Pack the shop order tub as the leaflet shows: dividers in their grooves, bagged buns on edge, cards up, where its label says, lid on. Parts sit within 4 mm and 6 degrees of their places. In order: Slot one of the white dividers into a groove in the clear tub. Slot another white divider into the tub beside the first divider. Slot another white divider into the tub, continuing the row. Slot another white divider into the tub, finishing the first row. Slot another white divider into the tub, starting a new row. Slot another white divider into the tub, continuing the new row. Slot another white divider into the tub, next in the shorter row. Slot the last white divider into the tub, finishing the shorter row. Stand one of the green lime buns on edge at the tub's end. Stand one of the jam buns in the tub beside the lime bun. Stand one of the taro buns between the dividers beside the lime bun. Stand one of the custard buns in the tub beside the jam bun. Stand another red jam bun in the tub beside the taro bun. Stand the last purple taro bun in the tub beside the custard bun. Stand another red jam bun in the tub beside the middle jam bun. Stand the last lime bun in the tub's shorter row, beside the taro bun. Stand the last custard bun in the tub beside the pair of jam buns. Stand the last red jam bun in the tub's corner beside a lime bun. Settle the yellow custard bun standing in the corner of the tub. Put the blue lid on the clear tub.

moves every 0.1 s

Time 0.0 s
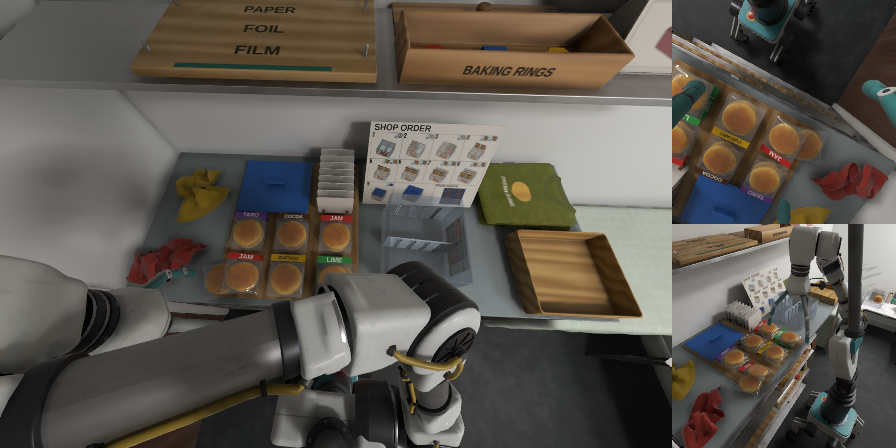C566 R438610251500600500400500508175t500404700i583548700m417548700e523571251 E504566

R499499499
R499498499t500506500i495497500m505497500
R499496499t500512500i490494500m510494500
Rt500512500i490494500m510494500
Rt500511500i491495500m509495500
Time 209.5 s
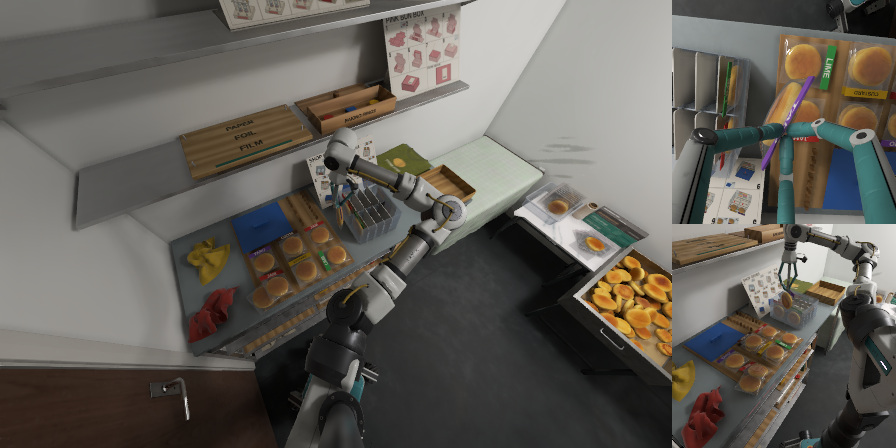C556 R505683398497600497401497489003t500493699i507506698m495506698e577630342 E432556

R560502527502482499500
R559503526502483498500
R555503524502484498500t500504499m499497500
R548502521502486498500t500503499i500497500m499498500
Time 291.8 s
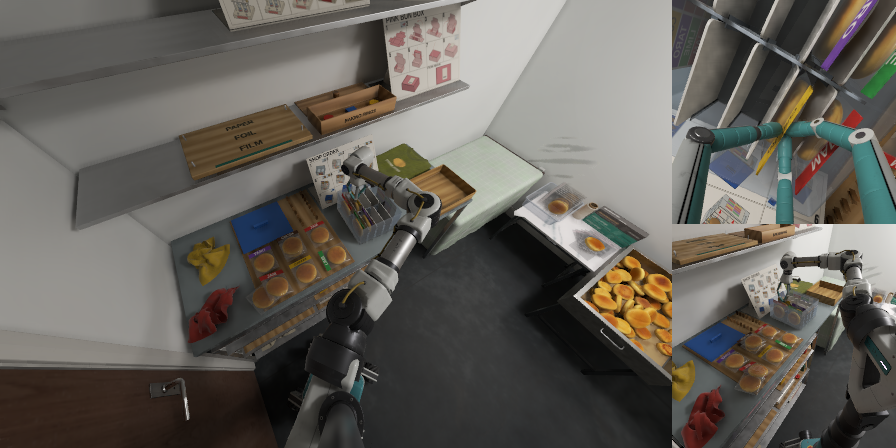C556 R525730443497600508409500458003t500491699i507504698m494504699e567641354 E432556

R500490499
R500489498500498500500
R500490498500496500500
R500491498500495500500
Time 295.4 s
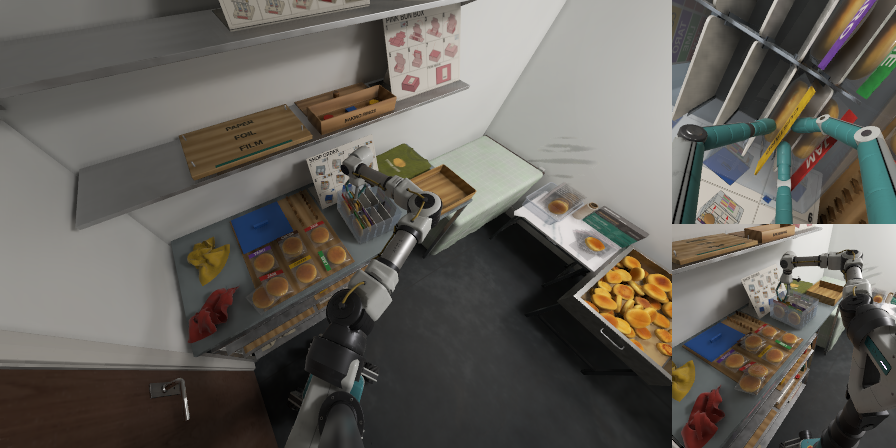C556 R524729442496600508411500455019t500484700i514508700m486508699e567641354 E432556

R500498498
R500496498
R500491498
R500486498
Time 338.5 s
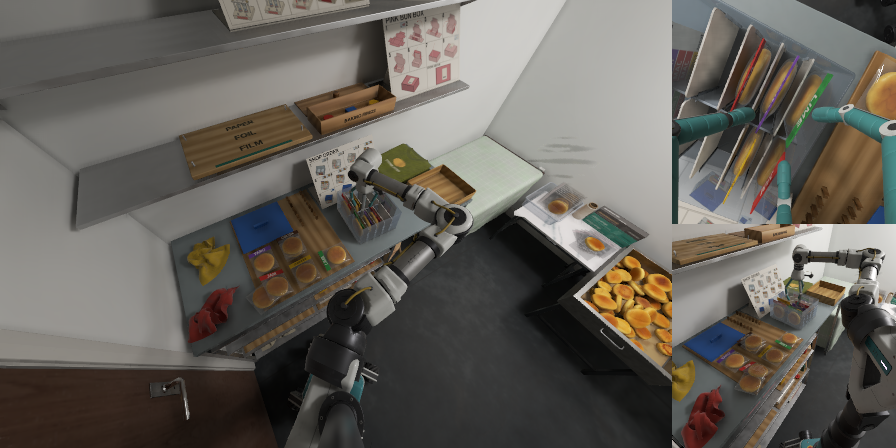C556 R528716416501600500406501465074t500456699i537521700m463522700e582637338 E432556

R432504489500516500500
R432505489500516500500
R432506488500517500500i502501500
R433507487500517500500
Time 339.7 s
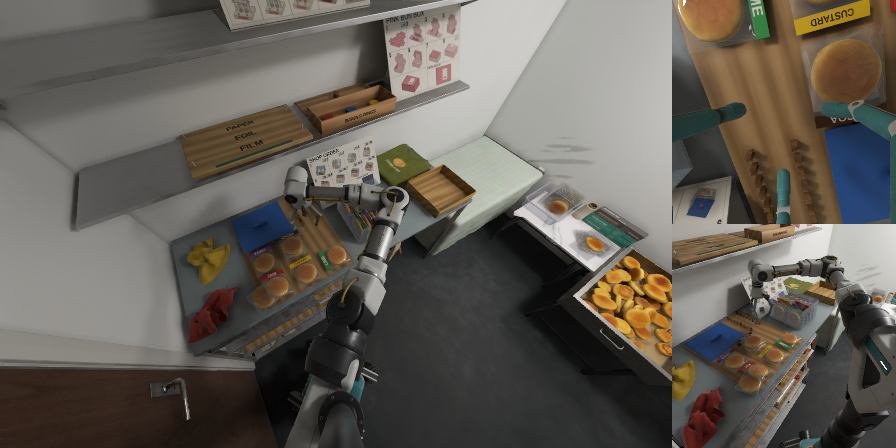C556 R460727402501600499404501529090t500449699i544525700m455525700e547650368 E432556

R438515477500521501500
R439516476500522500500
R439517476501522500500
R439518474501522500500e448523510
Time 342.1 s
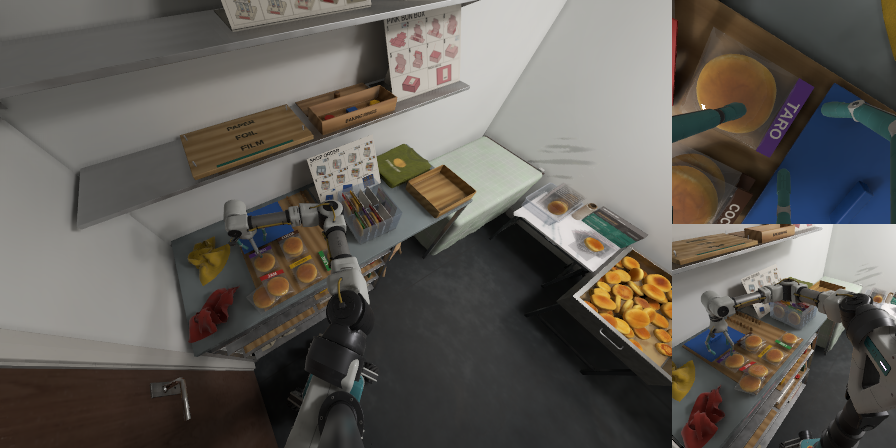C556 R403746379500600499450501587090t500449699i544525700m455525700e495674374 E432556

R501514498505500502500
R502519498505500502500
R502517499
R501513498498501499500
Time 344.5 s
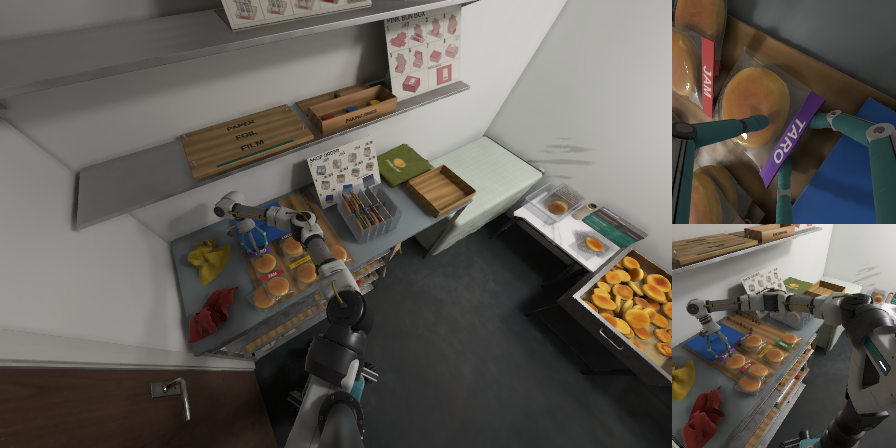C556 R405754375526584453460554574036t500477700i521513700m478513700e469679365 E432556

R498499503493499496500t500513500i489493500m511493500
R500500502t500512499i488493499m511493499
Rt500507499i494496499m510494499
R501499500t500505499i494496499m505497499
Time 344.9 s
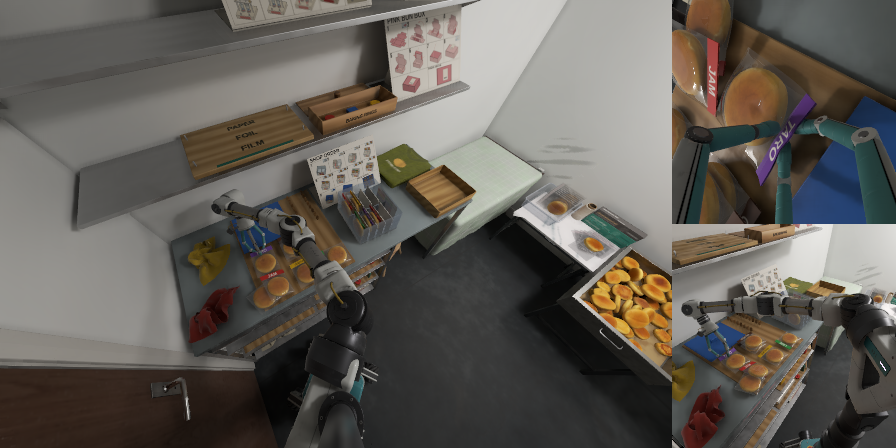C556 R405754376528582449461558572012t500489700i511507700m489507700e460679360 E432556

Rt500501499i498499499m501499499
R501499498501500500500t500506498i493496497m505497498
R502496497502500501500
R503490495505500502500
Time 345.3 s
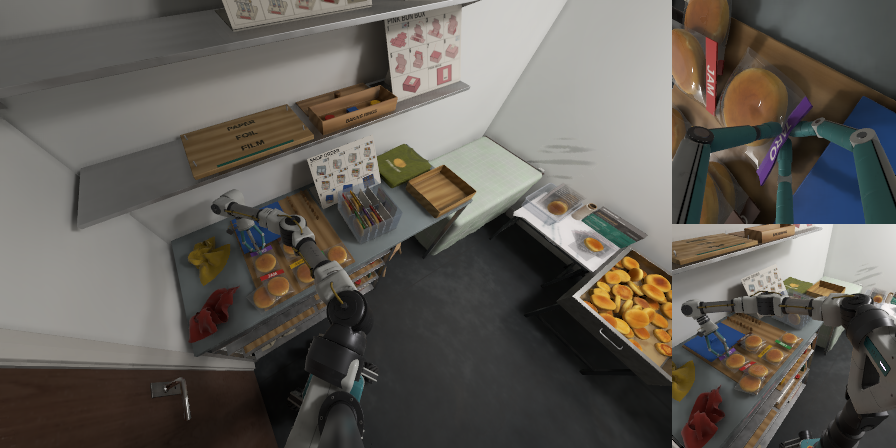C556 R405754377528582451460557572006t500491699i508505698m492506699e460679360 E432556

R505481492508500504500i496497499e537493521
R507472488512501507500
R511465482515501509500
R514460475517500510500
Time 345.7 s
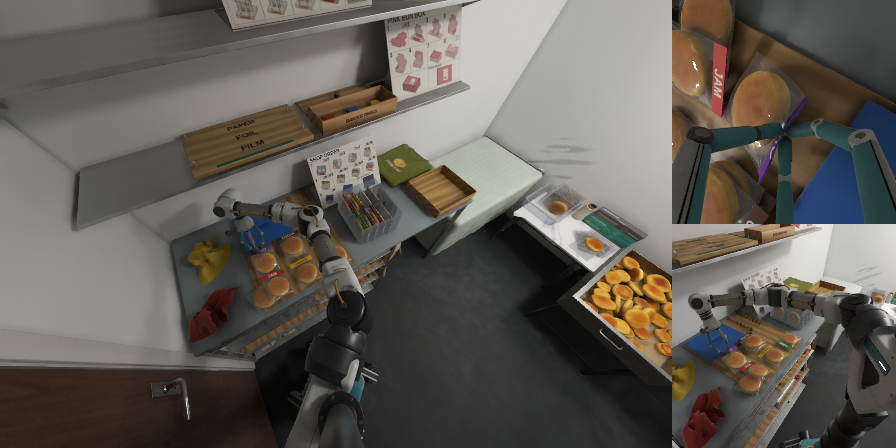C556 R406745374521591464457542580004t500492699i507505699m493505699e476675369 E432556

R518457468518500511500
R520455463518499511500
R520452467517496511500
R517447476514490510500
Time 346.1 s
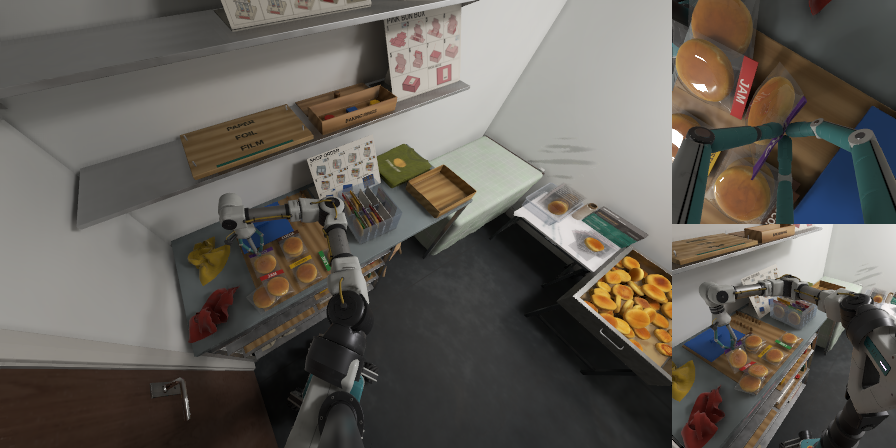C556 R411731364509599486451517585003t500492699i507505699m494505698e495670375 E432556

R515444489510485508500
R516445501507481506500
R523449511505479505500
R531454518504478504500
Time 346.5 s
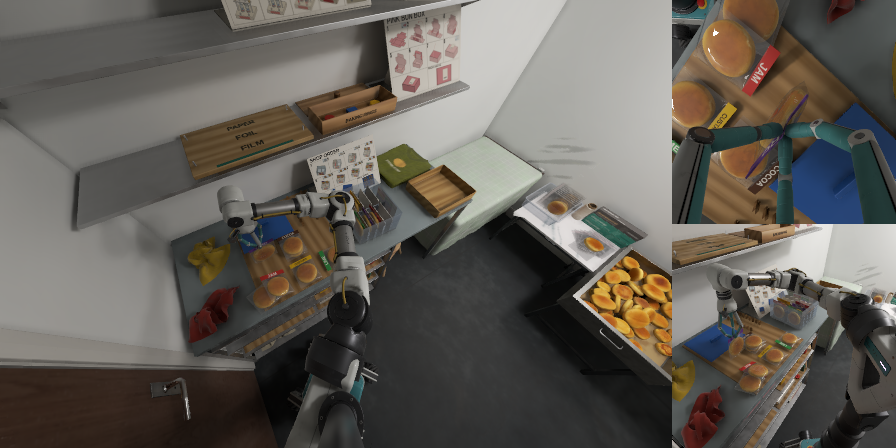C556 R416715365503600495435506575003t500492699i506505698m494505698e503663376 E432556

R540459524504478503500
R546464528503478502500
R549467530503478501500
R551469531502478501500
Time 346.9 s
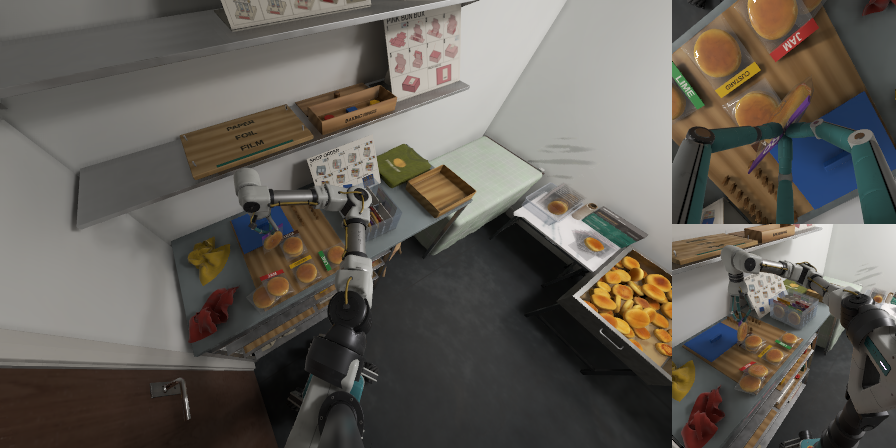C556 R430702375500600500417500556003t500492699i506505699m495505698e517658376 E432556

R551471531503479501500
R552473532503480501500
R553475533503480500500i497497499
R553477534502481500500
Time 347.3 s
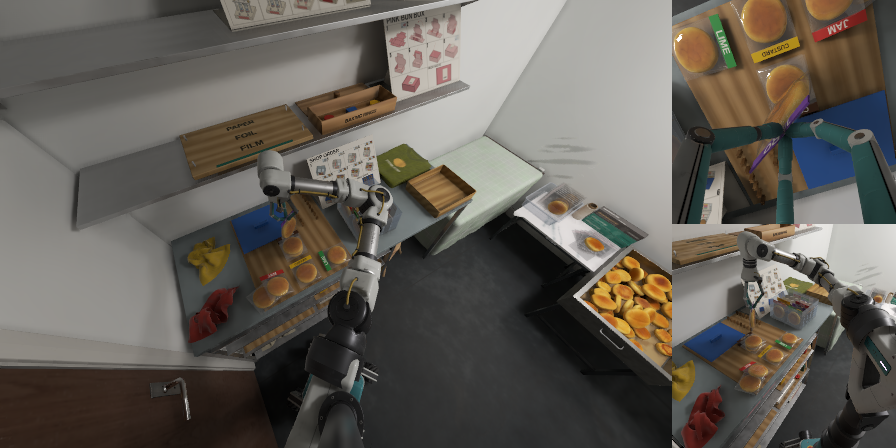C556 R449692388498600503405497531003t500492699i506505699m495505698e534653373 E432556

R553479534502481500500
R554481535502482500500
R555484535502483500500m501498499e539495484
R555487536502484499500
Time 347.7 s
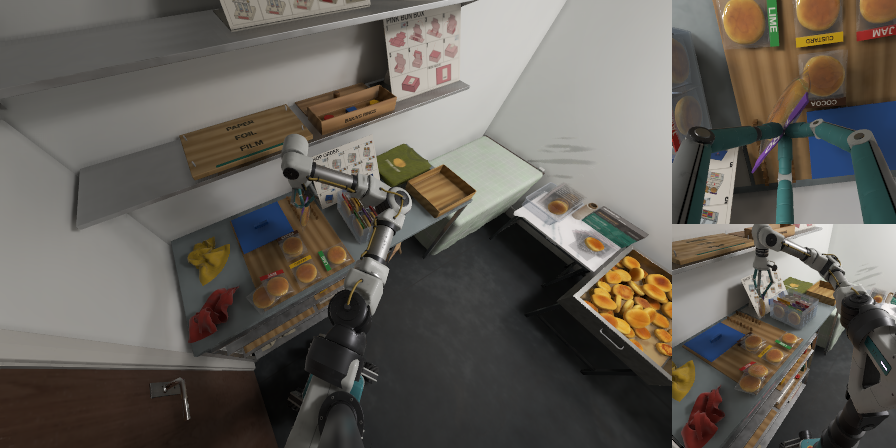C556 R468686400497600504401496510002t500492699i506505699m495505698e548650368 E432556

R555490536502484499500
R555493537502485499500
R555495537502486499500e530485481
R555497537502487499500e527477481
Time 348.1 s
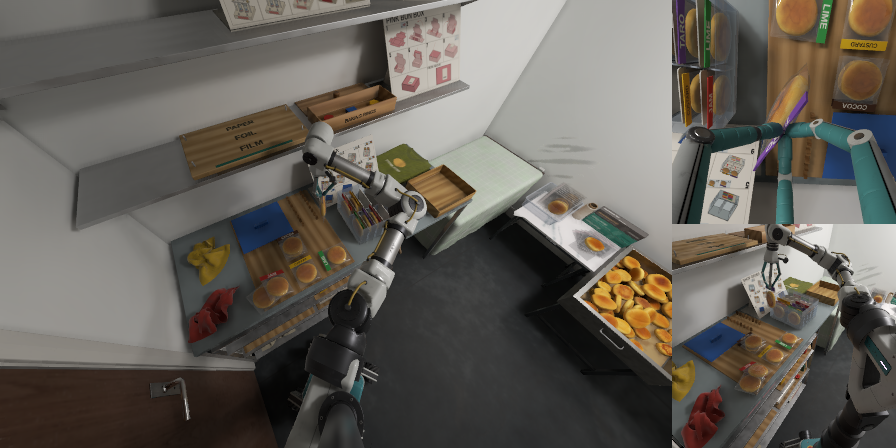C556 R486685413496600505400497493002t500492699i506505699m495504697e558648362 E432556

R555497537502487499500e524468480
R554498537501487499500e518470482
R554498537501488499500e511480488
R554499538501488499500
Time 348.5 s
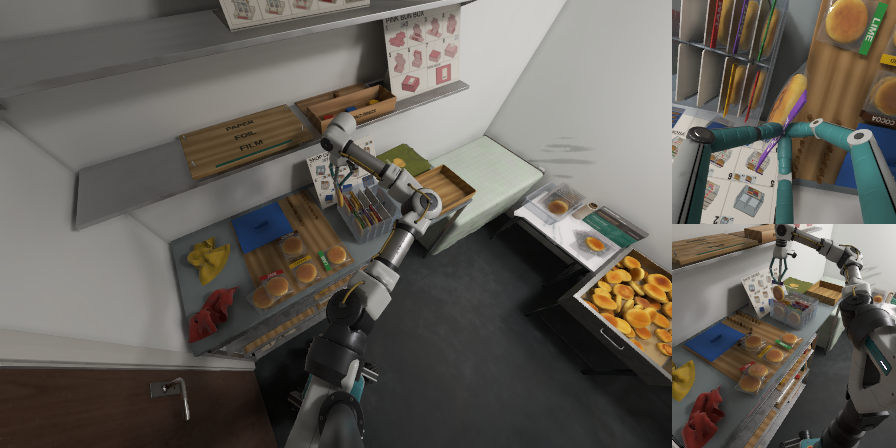C556 R505685427497600505402498478002t500492699i506504699m495504697e565638356 E432556

R554500538502488499500
R554501538502488499500
R552500535502489499500
R547500531501490499500
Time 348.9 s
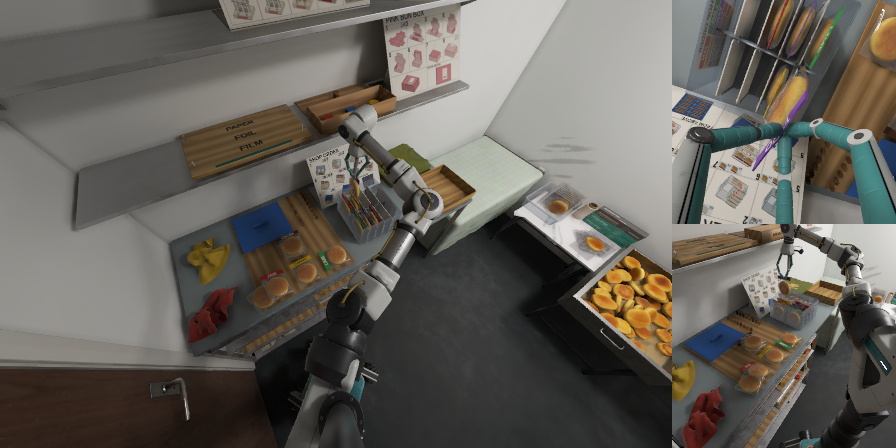C556 R523685440496600506406498465002t500492699i506504699m495504697e565638355 E432556

R539500526501491499500
R531500521501493498500
R521499514501495499500
R512499507501497499500
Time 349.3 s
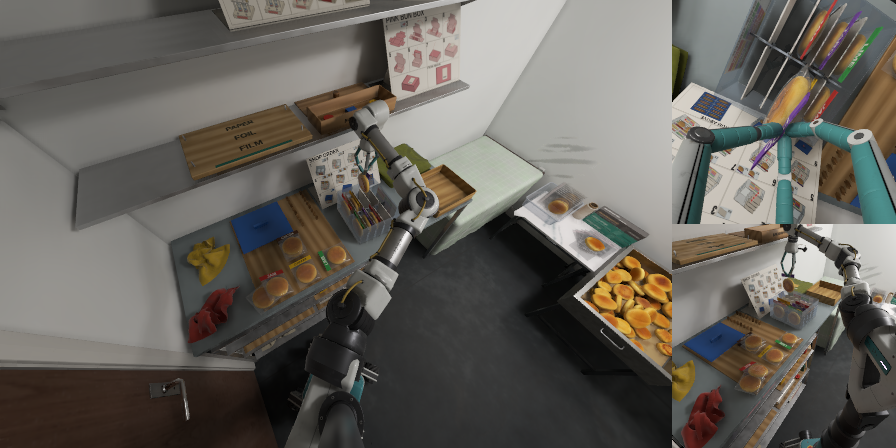C556 R533686447496600505410499457002t500492699i506505699m495504697e563638357 E432556

hold
hold
hold
Rm501499500
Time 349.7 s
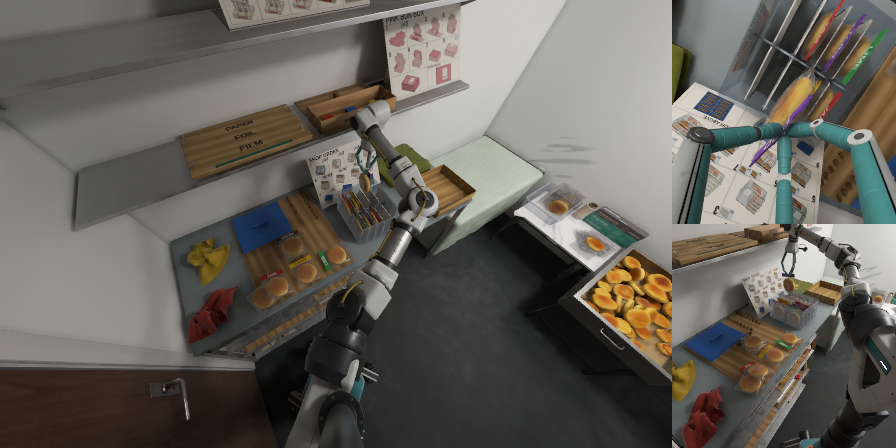C556 R534686447497600506410500457002t500492699i506505699m495503697e563638357 E432556

hold
R499498498
hold
Rt500504499
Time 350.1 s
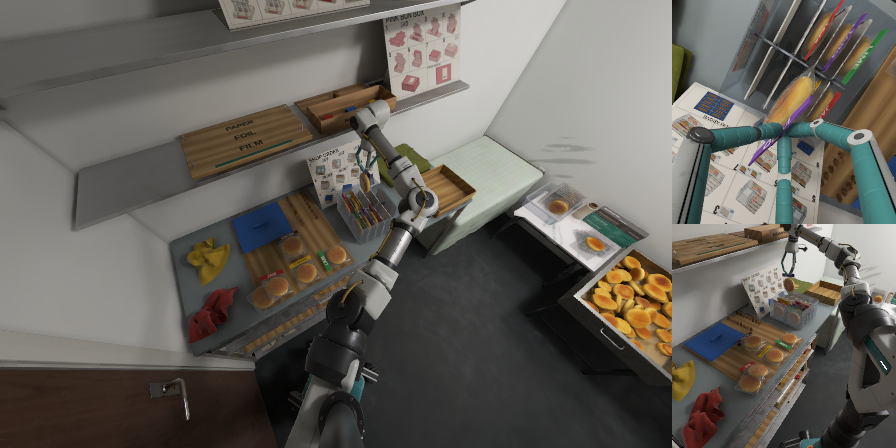C556 R534686447497600506410500457002t500492699i506505699m495503698e563638357 E432556

R499499498
hold
hold
hold
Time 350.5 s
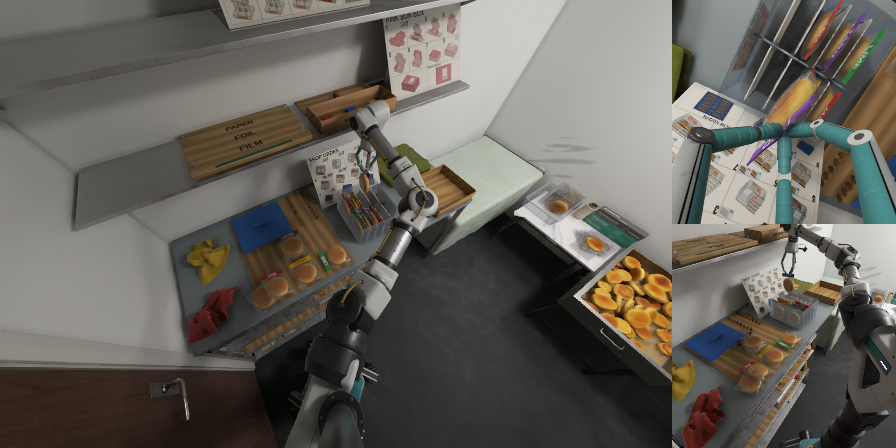C556 R534686447497600506410500457002t500492699i506505699m495503698e563638357 E432556

hold
hold
R501498497503497501500
R501498495507494502500
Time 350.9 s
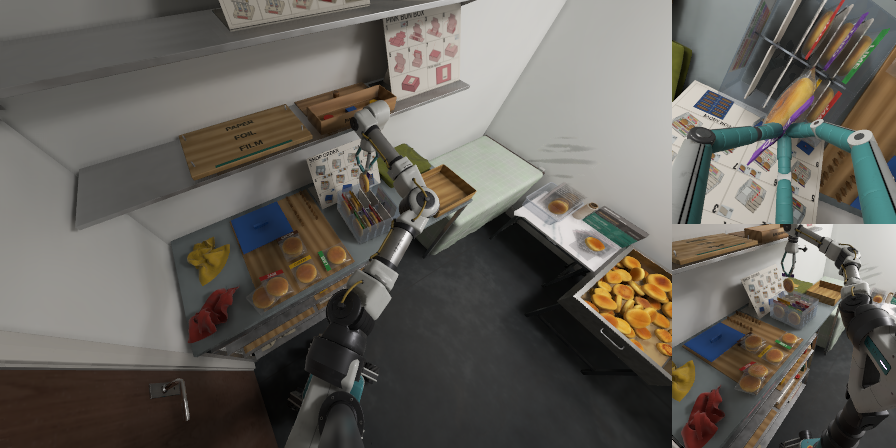C556 R534686447496600507411500455002t500492699i506505699m495503698e563638356 E432556

R503498494510491503500
R503498493511490504500
R503499493510490504500
R501499494509491504500
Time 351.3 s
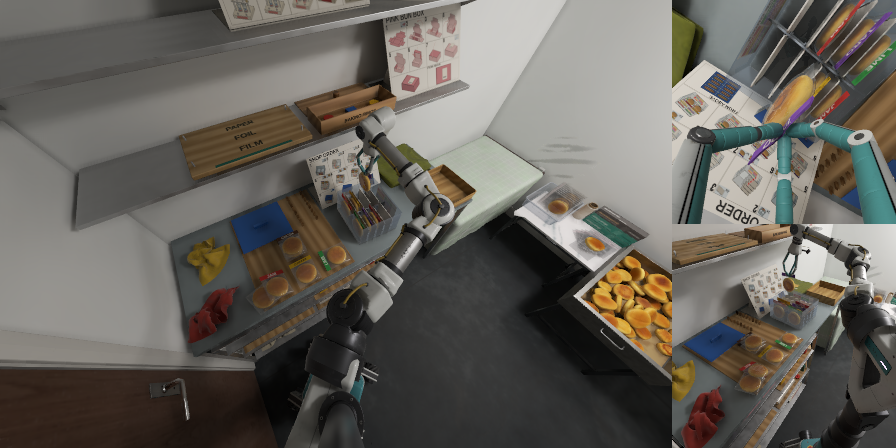C556 R534686447491598519416503445002t500492699i506505699m495504698e572637349 E432556

R501499495507494502500
R500499497
R500499498501499501500
hold
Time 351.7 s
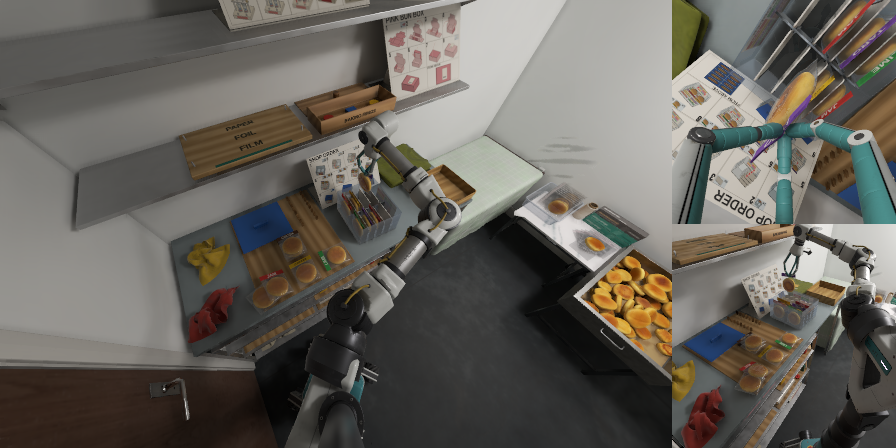C556 R534686447489597523418504442002t500492699i506505699m495504698e576638345 E432556

hold
hold
hold
hold
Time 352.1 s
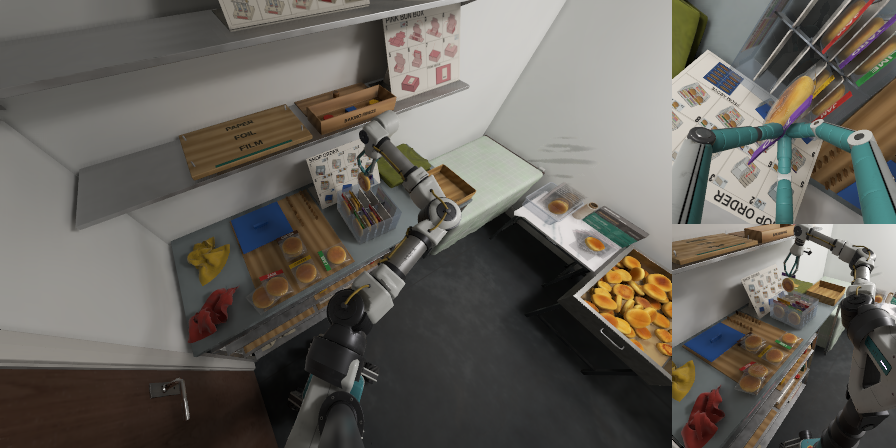C556 R534686447488597523418504442002t500493699i506505699m495504698e576638345 E432556

hold
hold
hold
hold
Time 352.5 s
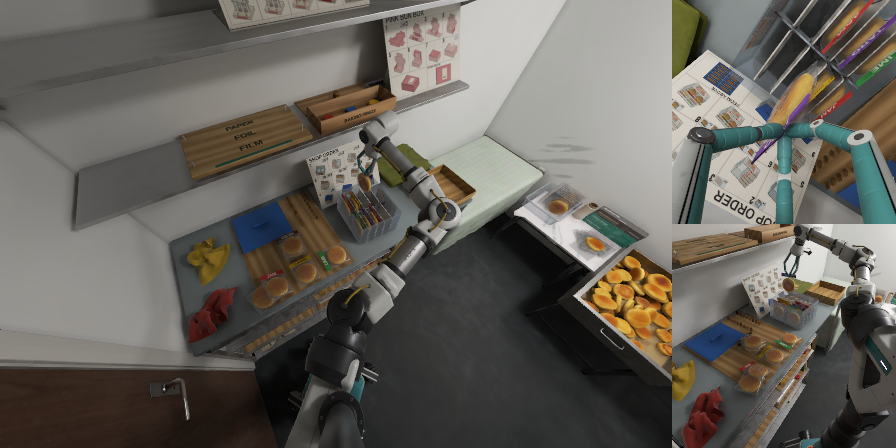C556 R534686446488597523418504442002t500493699i506505699m495504698e576638345 E432556

hold
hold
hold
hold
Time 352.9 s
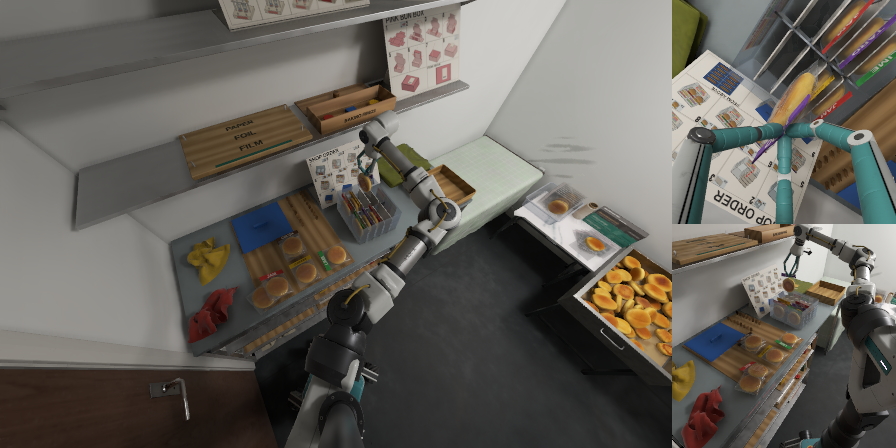C556 R534686446488597523418504442002t500493699i506505699m495504698e576638345 E432556

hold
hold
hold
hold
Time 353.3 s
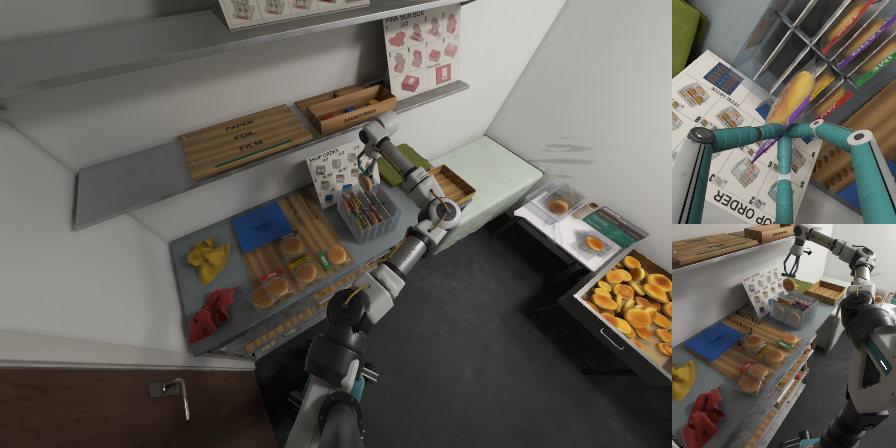C556 R534686446488597523418504442002t500493699i506505699m495504698e576638345 E432556

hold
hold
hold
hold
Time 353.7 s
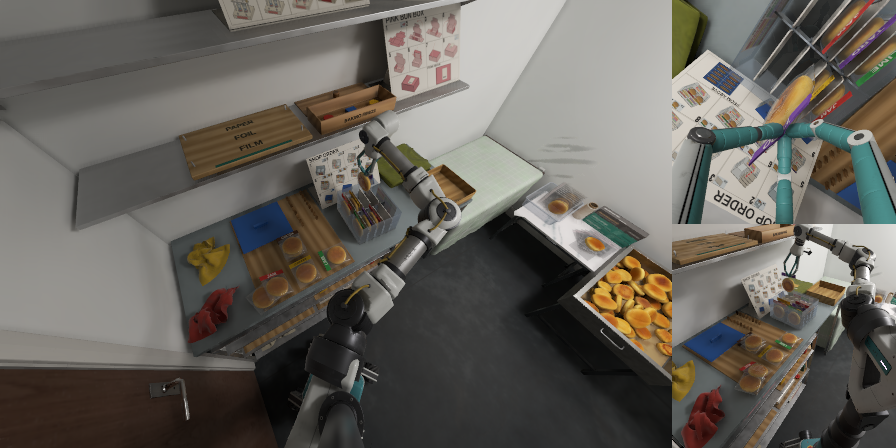C556 R534686446488597523418504442002t500493699i506505699m495504698e576638345 E432556

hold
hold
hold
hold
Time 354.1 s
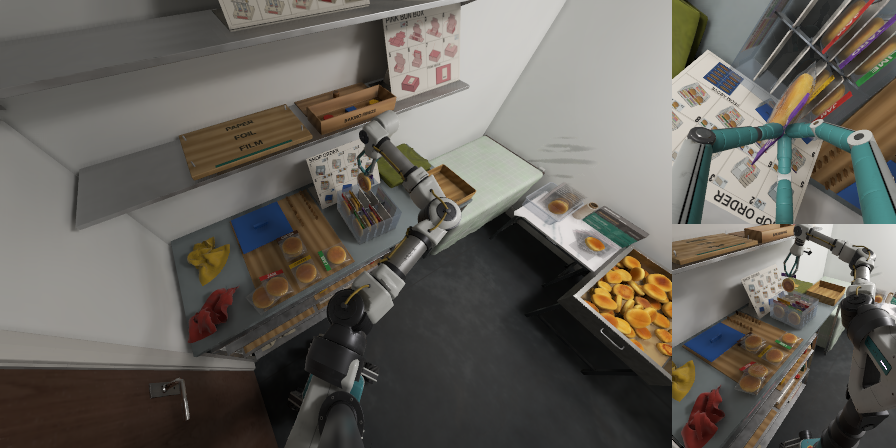C556 R534686446488597523418504442002t500493699i506505699m495504698e576638345 E432556

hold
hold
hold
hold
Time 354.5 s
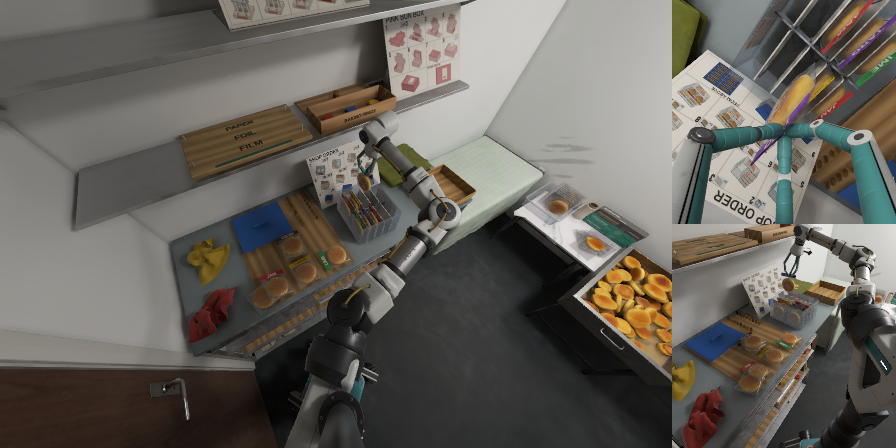C556 R534686446488597523418504442002t500493699i506505699m495504698e576638345 E432556

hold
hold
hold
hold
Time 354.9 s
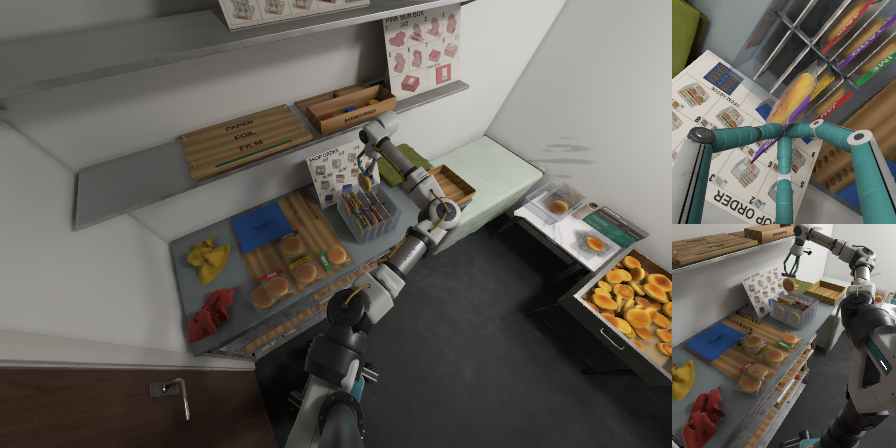C556 R534686446488597523418504442002t500493699i506505699m495504698e576638345 E432556

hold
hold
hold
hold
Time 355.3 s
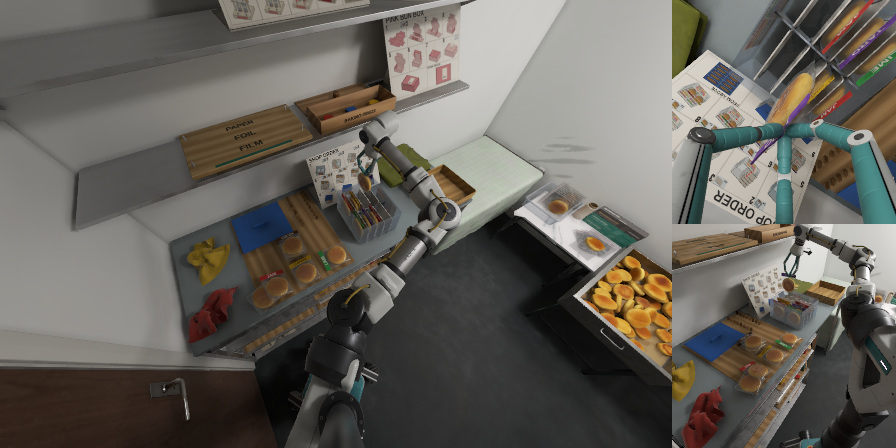C556 R534686446488597523418504442002t500493699i506505699m495504698e576638345 E432556

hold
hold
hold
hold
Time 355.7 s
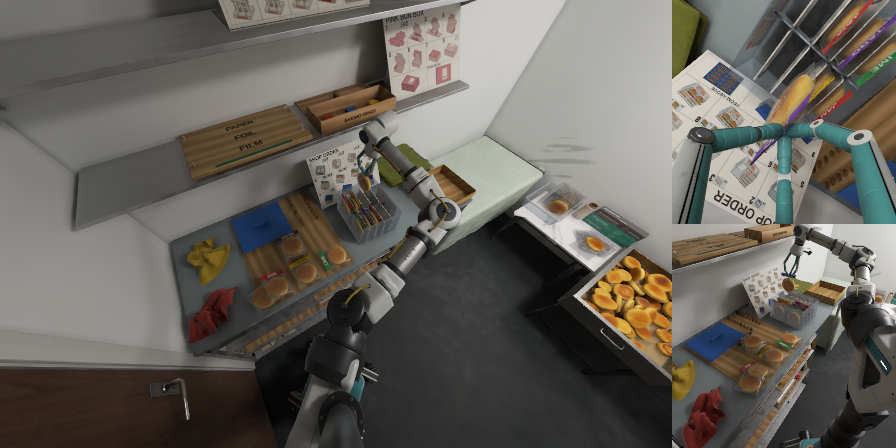C556 R534686446488597523418504442002t500493699i506505699m495504698e576638345 E432556

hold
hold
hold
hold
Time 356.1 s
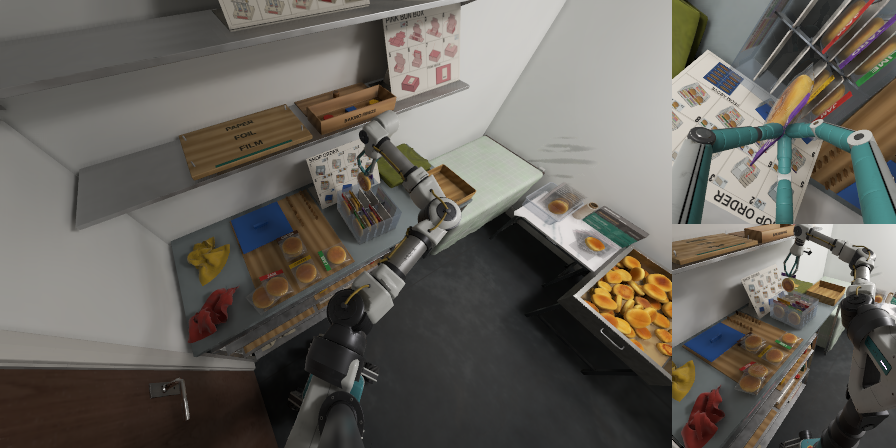C556 R534686446488597523418504442002t500493699i506505699m495504698e576638345 E432556

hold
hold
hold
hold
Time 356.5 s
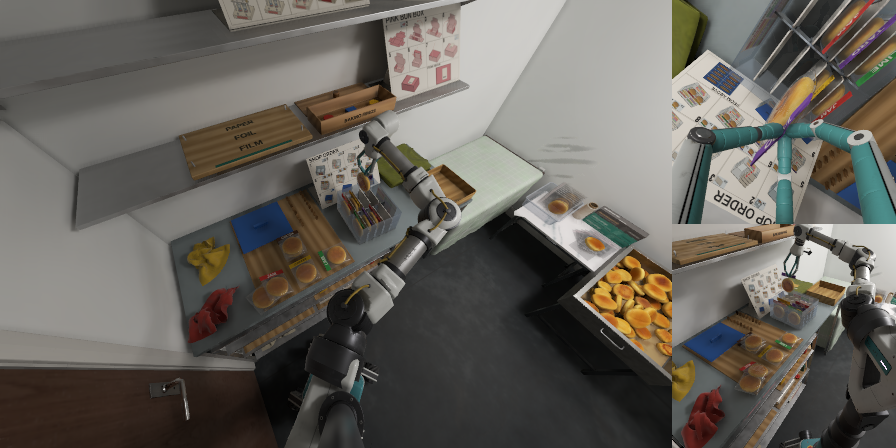C556 R534686446488597523418504442002t500493699i506505699m495504698e576638345 E432556

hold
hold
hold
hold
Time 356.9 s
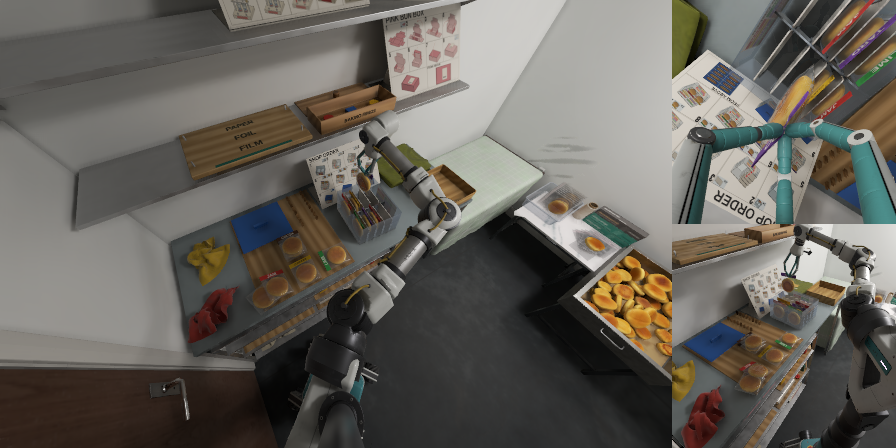C556 R534686446488597523418504442002t500493699i506505699m495504698e576638345 E432556

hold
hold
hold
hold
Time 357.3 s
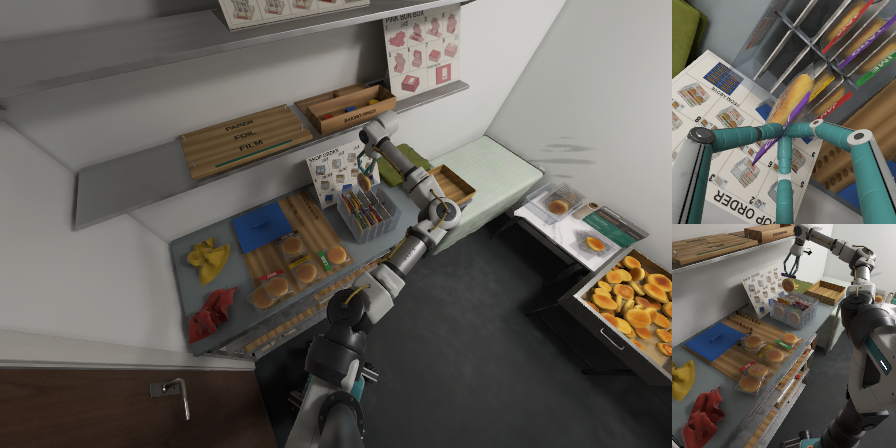C556 R534686446488597523418504442002t500492699i506505699m495504698e576638345 E432556

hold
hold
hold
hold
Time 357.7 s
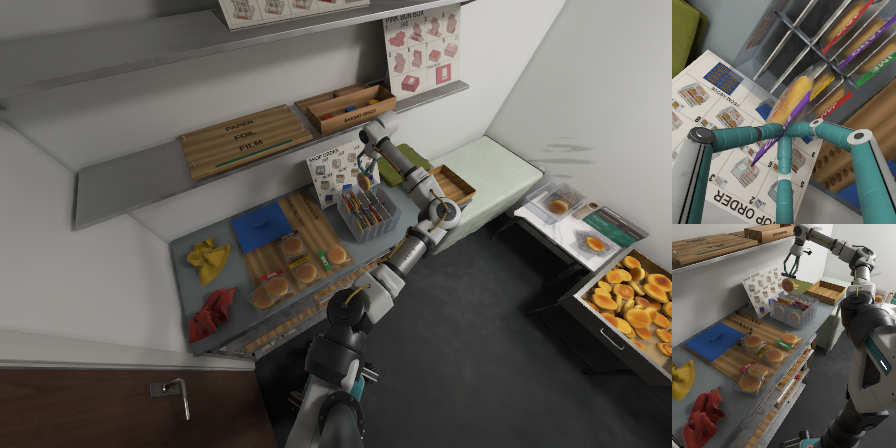C556 R534686446488597523418504442002t500493699i506504699m495504698e576638345 E432556

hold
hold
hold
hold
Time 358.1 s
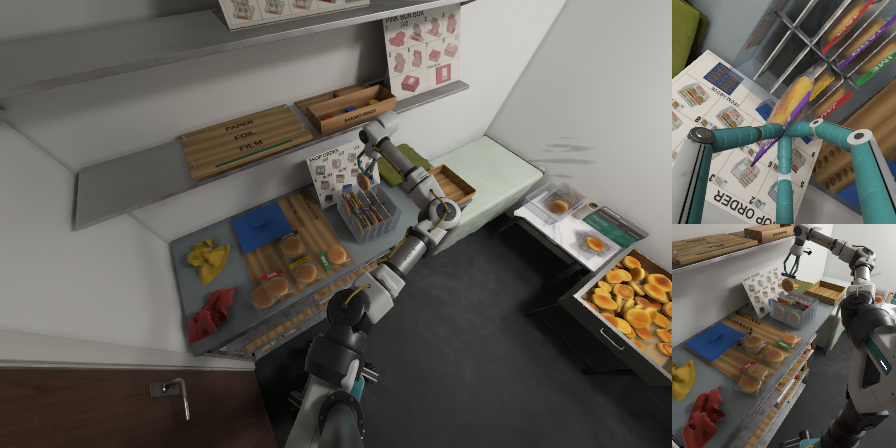C556 R534686446488597523418504442002t500493699i506504699m495504698e576638345 E432556

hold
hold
R499507498500502500500
R499517498500503500500
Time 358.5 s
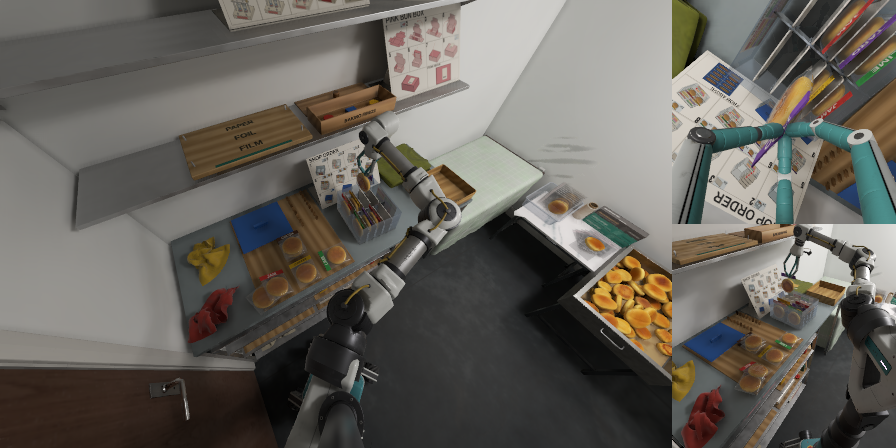C556 R534687446489597523418504443002t500493699i506504699m495504698e576638345 E432556

R499528498500504501500t500503500i497498499m500499500
R500535498500504501500t500502500i498498499
R499542498500503501500
R500546498
